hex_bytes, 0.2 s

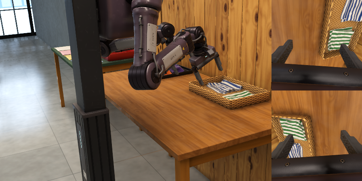R 304 389 1380, 38 90 23, -82 44 -36, 100. L 220 389 1574, 43 90 13, 82 -44 36, 100. Base. Camera 588, -2 30 95, 100 6 0

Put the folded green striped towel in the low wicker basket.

82F85F7AD7E48008001798267A57B183B8097F0165800800800
